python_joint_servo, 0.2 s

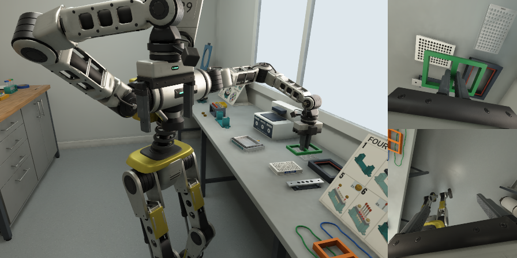R joints -12 128 35 102 -49 98 -149, 356 -315 432, 0 0 -100, 0 -100 0, 110. L joints 106 76 -123 93 -87 72 -20, 406 453 116, 0 0 -100, 58 81 0, 11. Torso joints 449. Base. Camera 740 -666 604, -62 70 -35, 75 67 0
right.servo_j([-0.203, 2.238, 0.606, 1.787, -0.854, 1.706, -2.597])
right.gripper.move(0.110)
left.servo_j([1.842, 1.327, -2.154, 1.625, -1.518, 1.251, -0.351])
left.gripper.move(0.011)
torso.move(0.449)
base.move(0.000, 0.000, 0.000)

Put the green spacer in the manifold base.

left.servo_j([1.846, 1.426, -2.154, 1.654, -1.554, 1.261, -0.240])
left.gripper.move(0.008)
